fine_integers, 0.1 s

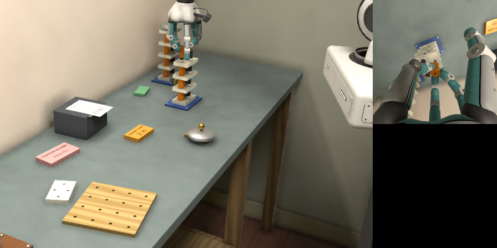R 545 -453 202, 1 0 -100, 100 -10 0, 14, tips 0 -15 145, 90 -29 145, 9 13 146, -8 12 145, -89 -29 145. Camera 437 1116 673, 5 -90 -43, -100 -8 5
54459,-45316,20180,23281,21081,99,1400,0,-1451,14543,8971,-2909,14462,908,1290,14601,-829,1217,14544,-8938,-2914,14497

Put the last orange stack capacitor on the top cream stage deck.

54429,-45120,20154,23281,21085,105,0,0,840,12947,8936,-2906,14478,-292,-710,13101,350,-381,13258,-8918,-2871,14557
